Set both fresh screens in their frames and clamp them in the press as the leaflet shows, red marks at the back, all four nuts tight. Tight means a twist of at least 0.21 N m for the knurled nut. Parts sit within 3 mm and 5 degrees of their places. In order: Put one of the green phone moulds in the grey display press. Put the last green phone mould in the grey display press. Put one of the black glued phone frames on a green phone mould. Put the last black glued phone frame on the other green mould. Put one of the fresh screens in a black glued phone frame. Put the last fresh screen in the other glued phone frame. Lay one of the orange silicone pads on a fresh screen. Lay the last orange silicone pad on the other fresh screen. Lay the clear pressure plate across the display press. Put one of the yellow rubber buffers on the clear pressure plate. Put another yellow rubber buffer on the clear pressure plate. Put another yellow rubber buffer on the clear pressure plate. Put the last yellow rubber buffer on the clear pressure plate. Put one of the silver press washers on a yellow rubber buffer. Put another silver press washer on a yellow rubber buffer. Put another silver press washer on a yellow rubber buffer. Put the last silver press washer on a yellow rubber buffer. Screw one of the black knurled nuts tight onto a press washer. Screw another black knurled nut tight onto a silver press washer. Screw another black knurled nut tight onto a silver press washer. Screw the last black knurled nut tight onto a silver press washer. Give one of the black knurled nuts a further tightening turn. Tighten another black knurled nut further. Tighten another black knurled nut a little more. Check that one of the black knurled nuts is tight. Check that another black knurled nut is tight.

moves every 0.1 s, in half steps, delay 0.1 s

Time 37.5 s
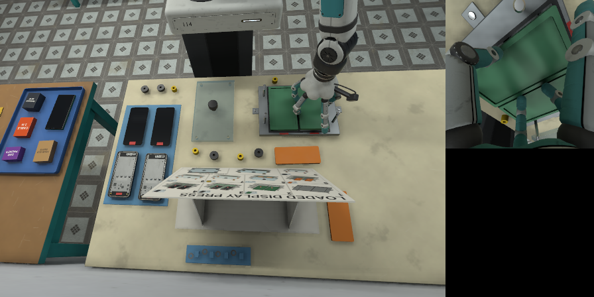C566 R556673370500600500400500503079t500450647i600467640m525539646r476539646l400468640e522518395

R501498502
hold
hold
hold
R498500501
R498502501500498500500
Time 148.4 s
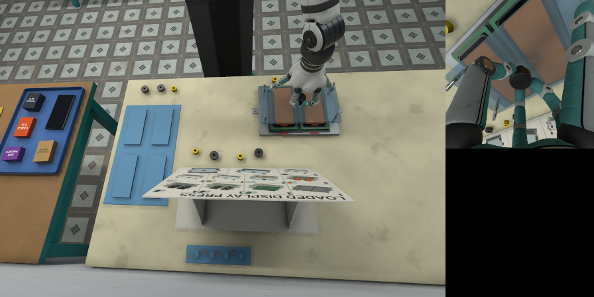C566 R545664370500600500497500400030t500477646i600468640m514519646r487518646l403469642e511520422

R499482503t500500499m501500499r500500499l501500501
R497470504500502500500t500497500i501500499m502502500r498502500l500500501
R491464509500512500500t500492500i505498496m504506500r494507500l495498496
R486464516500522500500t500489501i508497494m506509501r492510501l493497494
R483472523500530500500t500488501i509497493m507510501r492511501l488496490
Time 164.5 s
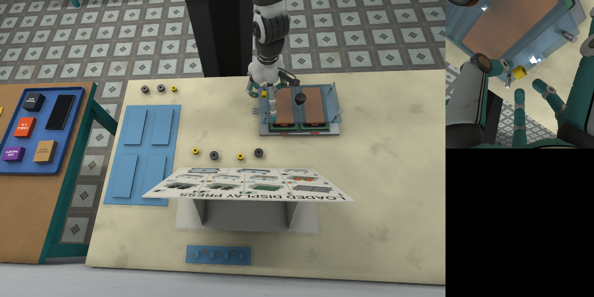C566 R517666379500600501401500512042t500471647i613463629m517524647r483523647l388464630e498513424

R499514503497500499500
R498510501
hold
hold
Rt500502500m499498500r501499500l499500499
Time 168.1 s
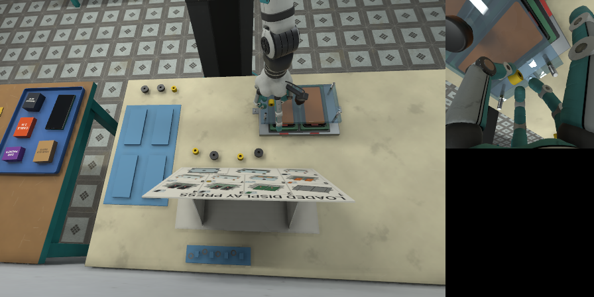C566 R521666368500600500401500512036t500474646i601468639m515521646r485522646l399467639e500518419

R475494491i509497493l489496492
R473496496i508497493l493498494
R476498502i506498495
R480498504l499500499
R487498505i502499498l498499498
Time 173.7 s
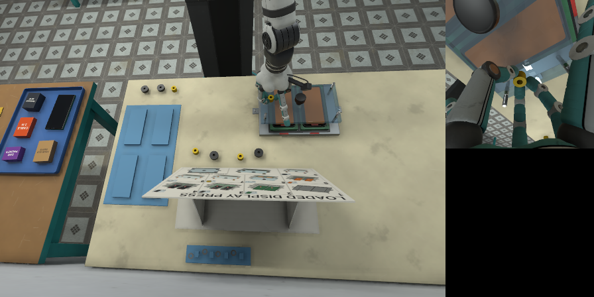C566 R523668375500600500400500494017t500483647i608465633m509513647r490514647l390464632e502517421

Rt500506497i503499498m497496498r503497498l499499499
Rt500509495i499500501m495493496r504494496l503501502
Ri496502504m495493495l506502505
Ri494502505m494492495r505494496l506502505
Ri493502505l506502505
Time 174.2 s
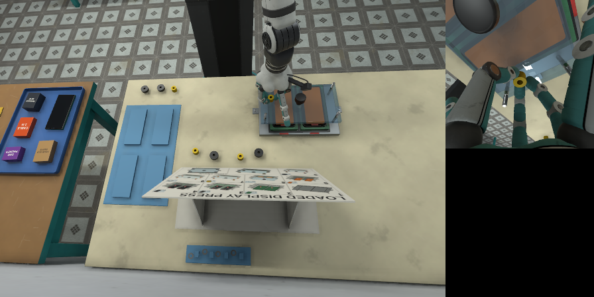C566 R523668375500600500400500494015t500485646i606466635m509512647r490513646l394466635e502517421

Ri494502504m495493496l506502505
Ri495502504l506502504
Ri494502504l503501502
R499492503
R497480504i498500501
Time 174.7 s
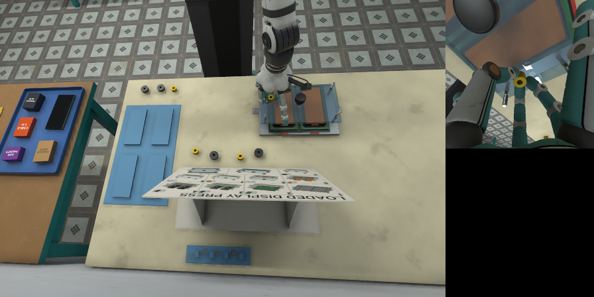C566 R523668375500600500400500494015t500485646i597469642m509512647r491513646l403469642e502516421

R494470510i499500501
R488462520i498501501
R483462532i499501500r504494497
R479468541i501500499
R479480541i499500500
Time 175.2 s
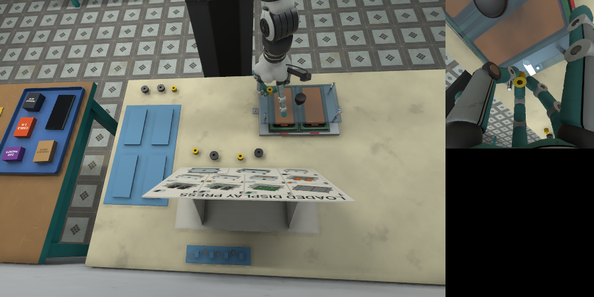C566 R520660380500600500400500494015t500485646i595469643m509512647r491513646l403469642e498509429

R483492532i497501502
R488498520
hold
hold
hold
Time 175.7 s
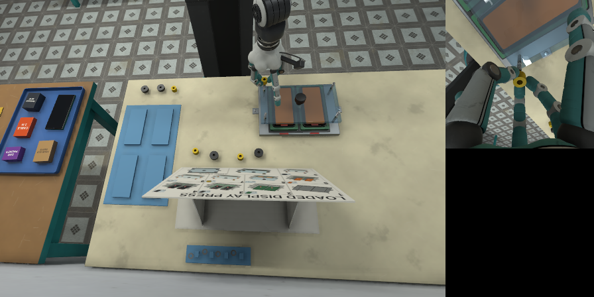C566 R518658385500600500400500494015t500485646i592470644m509512647r491513646l403469642e496507432

R501504502498500501500
R503510501
R503514501498500501500
R500516500
R496516502
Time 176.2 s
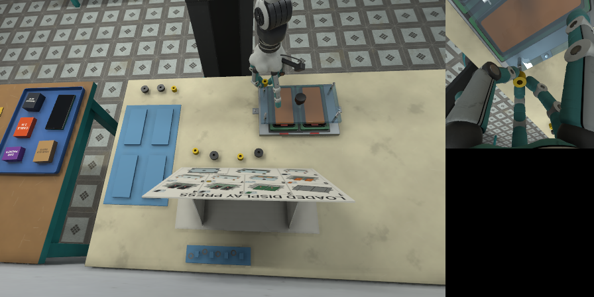C566 R518661385499600499400499494015t500485646i592470644m509512647r491513646l403469642e498509430

R497518504
R499516503
R499514503
R498510501
R498506501
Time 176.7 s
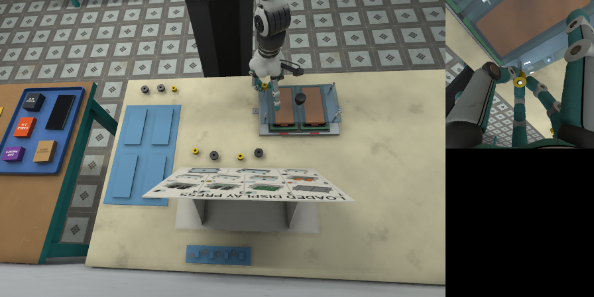C566 R518666385499600499400499494015t500485646i592470644m509512647r491513646l404469642e499512427

R498504501
R497506504
R497506504
R497506504
Ri501500499m494493495r505495496
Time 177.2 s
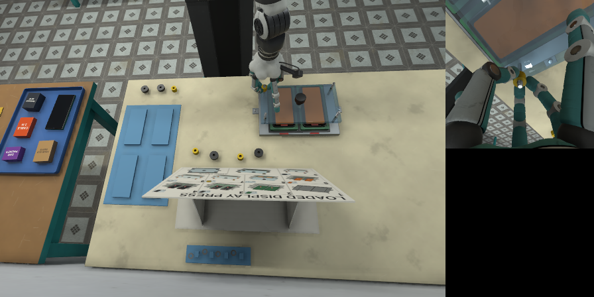C566 R518668385499600499400499494015t500485646i592470644m509512647r491513646l404469642e500513425

R498500501
hold
Ri498500501
Rt500506497m496495497r504496498l498499498
Rt500502499i499500500m499498499r501499499l499500499
R498496501t500499500i501500499m500501500r500501500l499500500
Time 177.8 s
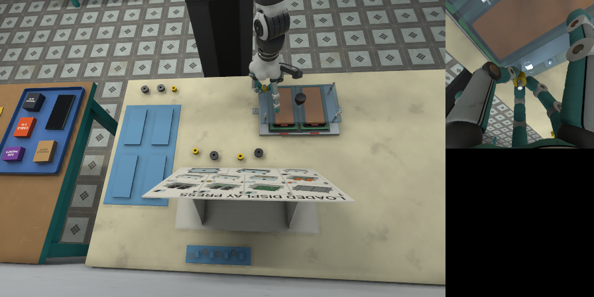C566 R518668385499600499400499494015t500485646i591470645m509512647r491513646l405469643e500513425

R498494501
R499492503t500499500m500501500r500501500
R497482504i501500500m501501500r499501500
R496470502500498500500t500497500i503499499m502503500r498503500l497499498
R493456490500492500500t500493500i508497495m504506499r496505500l493498495
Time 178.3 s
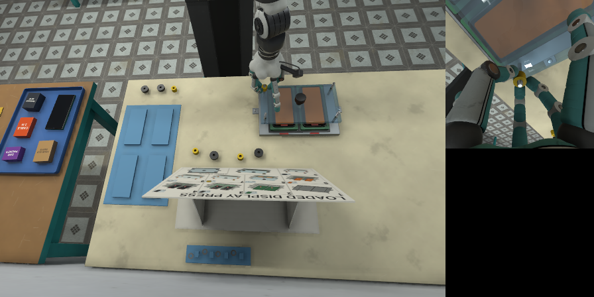C566 R518665385499600499400499494019t500483647i593470643m510514647r490514647l403469642e499511428

R490450478500484500500i513496492l490497493
R485460463500474500500i512496491l489496491
R480474454498468501500i511496491l492497493
R478486450498466501500i504499496l493497494
R478492450498464501500
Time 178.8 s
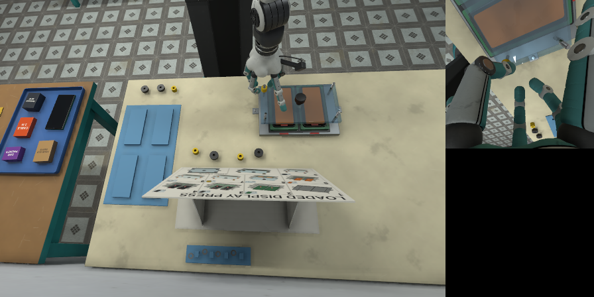C566 R515656376499600498404498473032t500476647i606466636m514519646r486519647l391465633e494508429

R478496450498464501500l497499497
R478498450498464501500
R478500450498464501500
R478502450498464501500
R478502450498464501500
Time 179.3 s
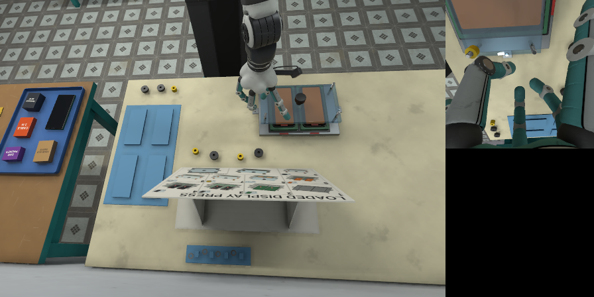C566 R509656362499600497419498442032t500476647i605466636m514520646r486519647l388463629e492512423

R478504450498464501500
R477506449498464501500
R478510450498464501500
R478512450498464501500
R478512450498464501500
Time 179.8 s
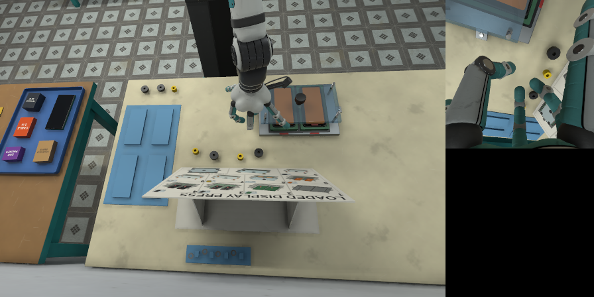C566 R504658347500600496444497417032t500476647i605466636m514520646r486519647l388463629e489519414

R478514450498464501500
R478518450497464504500
R479522452497464504500
R480526454498466501500
R481534460498472501500
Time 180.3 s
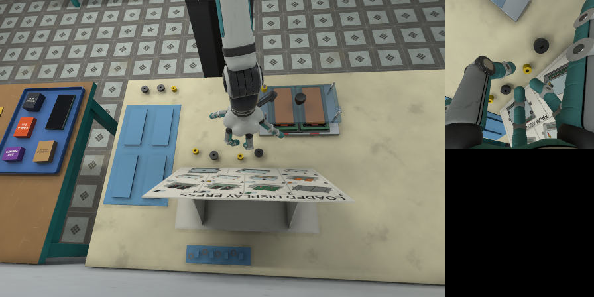C566 R498664332500600495478495403032t500476647i605466636m514520646r486519647l388463629e487528406

R484540470498478501500
R492538484498488501500
R498530496
R499516503
hold
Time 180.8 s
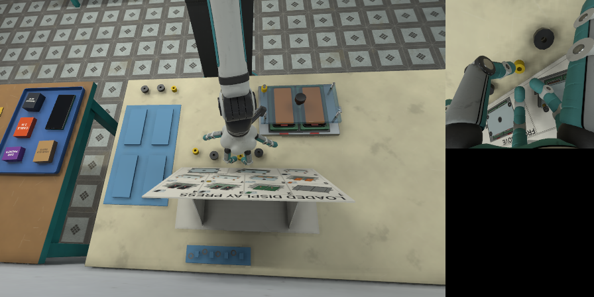C566 R496673328499600495488495401032t500476647i605466636m514520646r486519647l388463629e487536400

hold
R498498501
R498500501
R498508501
R498516501
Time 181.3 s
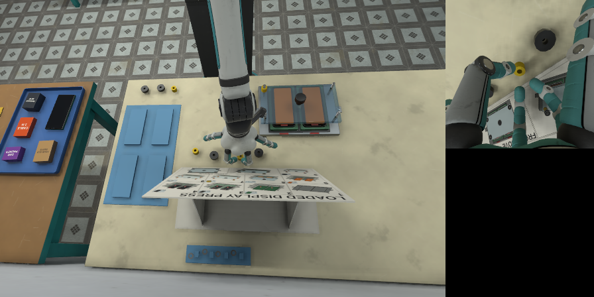C566 R496675327499600494488494401032t500476647i605466636m514520646r486519647l388463629e487537400

R499520503
R499520503
R500516500
R500510500
R498504501
